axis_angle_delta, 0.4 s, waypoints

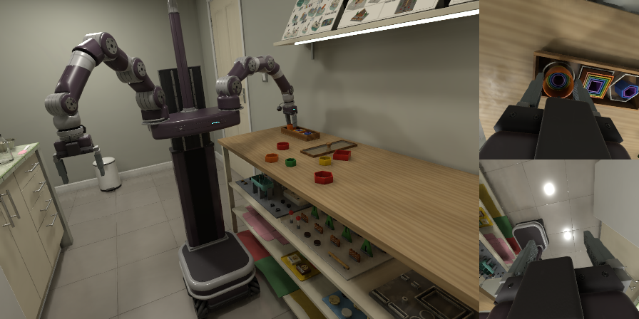R 425 -469 190, 0 0 -100, 0 -100 0, 94. L -137 678 61, 0 12 -99, 100 2 0, 59. Base. Camera 1365 -305 478, -88 34 -33, 40 91 -10

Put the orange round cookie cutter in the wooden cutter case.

right position: -0.1 0.0 0.0
left position: -0.1 0.0 -2.4; rotation: -0.83 0.27 -0.49 0.7; gripper: 7.3
base: 0.0 0.0 0.0
